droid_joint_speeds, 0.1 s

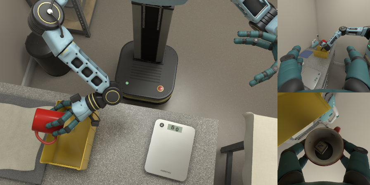R joints 95 13 -124 80 -143 107 -99, 615 -237 210, 55 -81 -19, 68 30 66, 68, tips 19 -41 131, 19 43 131, -19 41 131, -19 -40 131. L joints 5 46 43 113 -50 88 -132, 385 313 432, 36 -93 -7, -93 -35 -5, 112, tips 19 66 131, 19 -66 131, -19 -66 131, -19 66 131. Torso joints 822. Camera 726 76 1057, -30 -6 -95, -18 98 0

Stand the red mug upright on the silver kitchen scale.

[0.03, 0.06, 0.08, 0.07, 0.05, -0.04, 0.02, 0.52, 0.000, 0.000, 0.000, 0.000, 0.000, 0.000, 0.000, 0.000, 0.000, 0.000, 0.000, 0.000, 0.00, 0.00, 0.00, 0.00, 0.00, 0.00, 0.00, 0.00, 0.000, 0.000, 0.000, 0.000, 0.000, 0.000, 0.000, 0.000, 0.000, 0.000, 0.000, 0.000, 0.000]
